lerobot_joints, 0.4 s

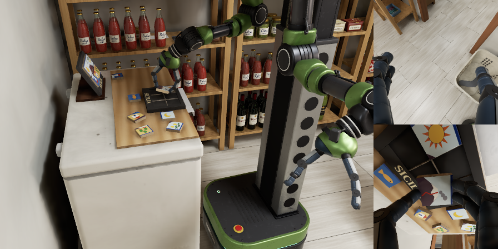R joints -20 -22 110 -39 -49 -114, 425 -150 931, 27 9 -96, -87 45 -21, 48, tips 0 -33 145, 12 33 146, -12 33 147. L joints 90 -1 98 54 -102 25, 241 653 1012, 55 50 -67, 58 -81 -13, 126, tips 0 75 145, 12 -74 147, -12 -74 147. Torso joints 798. Base. Camera 684 1091 1536, -23 -81 -53, -96 28 -1
{"right_j1.pos": -20.2, "right_j2.pos": -21.7, "right_j3.pos": 110.2, "right_j4.pos": -38.9, "right_j5.pos": -48.8, "right_j6.pos": -113.8, "right_grip.pos": 38, "right_thumb_x.pos": 0.0, "right_thumb_y.pos": -32.6, "right_thumb_z.pos": 145.0, "right_index_x.pos": 11.5, "right_index_y.pos": 32.9, "right_index_z.pos": 146.5, "right_middle_x.pos": -11.5, "right_middle_y.pos": 32.9, "right_middle_z.pos": 146.7, "left_j1.pos": 90.3, "left_j2.pos": -0.8, "left_j3.pos": 98.4, "left_j4.pos": 54.0, "left_j5.pos": -102.5, "left_j6.pos": 24.7, "left_grip.pos": 100, "left_thumb_x.pos": 0.0, "left_thumb_y.pos": 75.2, "left_thumb_z.pos": 145.4, "left_index_x.pos": 11.5, "left_index_y.pos": -74.1, "left_index_z.pos": 146.5, "left_middle_x.pos": -11.5, "left_middle_y.pos": -74.1, "left_middle_z.pos": 146.5, "t1.pos": 797.8, "forward.pos": 0.0, "left.pos": 0.0, "turn_left.pos": 0.0}

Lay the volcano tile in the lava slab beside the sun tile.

{"right_j1.pos": -11.1, "right_j2.pos": -18.7, "right_j3.pos": 109.9, "right_j4.pos": -6.9, "right_j5.pos": -54.6, "right_j6.pos": -161.4, "right_grip.pos": 27, "right_thumb_x.pos": 0.0, "right_thumb_y.pos": -15.7, "right_thumb_z.pos": 141.0, "right_index_x.pos": 11.5, "right_index_y.pos": 19.2, "right_index_z.pos": 143.6, "right_middle_x.pos": -11.5, "right_middle_y.pos": 18.2, "right_middle_z.pos": 143.7, "left_j1.pos": 90.3, "left_j2.pos": -0.8, "left_j3.pos": 98.4, "left_j4.pos": 54.0, "left_j5.pos": -102.5, "left_j6.pos": 24.7, "left_grip.pos": 100, "left_thumb_x.pos": 0.0, "left_thumb_y.pos": 75.2, "left_thumb_z.pos": 145.4, "left_index_x.pos": 11.5, "left_index_y.pos": -74.1, "left_index_z.pos": 146.5, "left_middle_x.pos": -11.5, "left_middle_y.pos": -74.1, "left_middle_z.pos": 146.5, "t1.pos": 797.8, "forward.pos": 0.1, "left.pos": 0.1, "turn_left.pos": 0.0}
